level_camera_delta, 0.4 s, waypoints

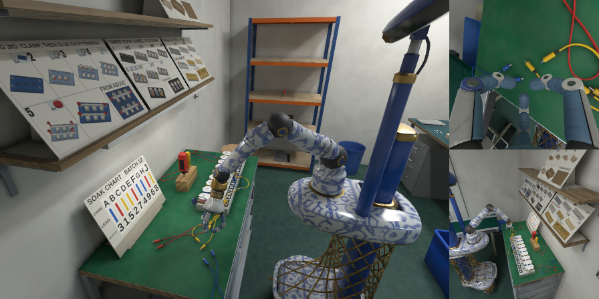R -71 762 766, -22 86 -47, 37 52 77, 24, tips 0 -23 133, 16 9 133, -16 9 133. Base. Camera 837, 0 43 90, 100 0 0

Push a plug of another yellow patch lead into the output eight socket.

R495516495500501500496t500505500i500500499m501500500
